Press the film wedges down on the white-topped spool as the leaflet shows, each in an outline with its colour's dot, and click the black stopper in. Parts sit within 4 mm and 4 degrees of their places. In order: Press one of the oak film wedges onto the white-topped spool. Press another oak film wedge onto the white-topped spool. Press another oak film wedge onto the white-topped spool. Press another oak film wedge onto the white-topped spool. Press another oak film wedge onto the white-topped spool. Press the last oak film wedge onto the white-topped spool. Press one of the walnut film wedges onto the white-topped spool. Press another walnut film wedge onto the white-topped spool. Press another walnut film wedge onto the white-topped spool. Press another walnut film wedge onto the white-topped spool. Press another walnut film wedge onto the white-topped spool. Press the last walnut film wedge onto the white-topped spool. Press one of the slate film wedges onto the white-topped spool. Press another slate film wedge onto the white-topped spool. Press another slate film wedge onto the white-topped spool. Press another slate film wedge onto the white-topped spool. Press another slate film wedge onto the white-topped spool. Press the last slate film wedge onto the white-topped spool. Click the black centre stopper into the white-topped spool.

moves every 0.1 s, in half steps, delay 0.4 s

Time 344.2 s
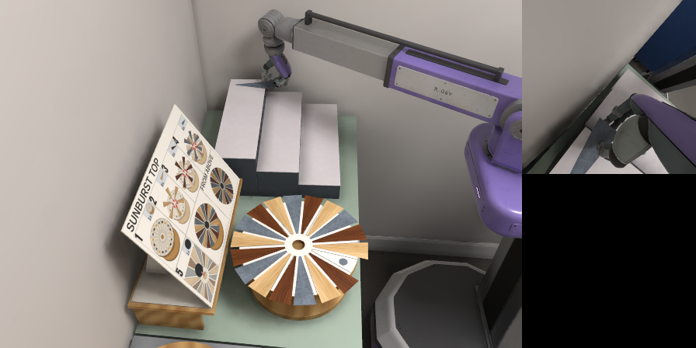C544 R499729602447584510584554498022t515530622i524568623m506566622r492531579l482532570e523672579

R502498499t500504500i500499500m500496500
Rt499504500i500499500m500496500
Rt499504500i500498500m500496500
Rt500504500i500497499m500496500
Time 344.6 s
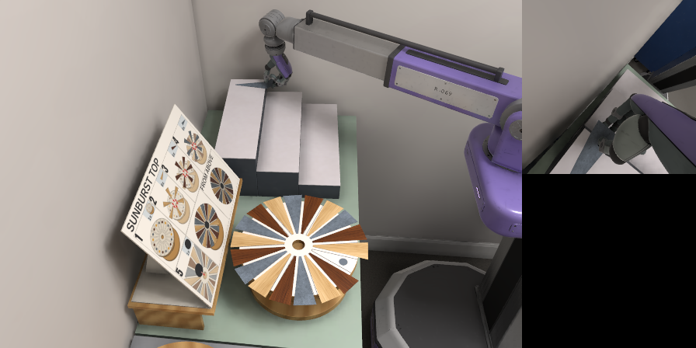C544 R500729602447584510584554498011t516535622i524561622m506561622r492531579l482532570e523673579

Rt500504500i500496499m500496500
Rt500504500m500496500
Rt500499500i500502501
Rm500499500
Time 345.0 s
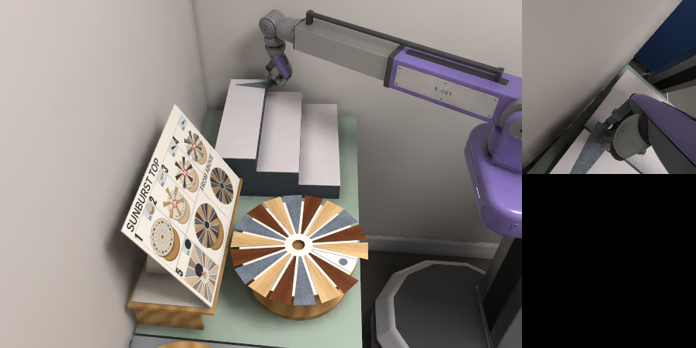C544 R500729602447584510584554498003t515540622i524559622m506556623r492531579l482532570e523673579

Rt500500499i500498499
Ri500496499
hold
R498492500i500503501
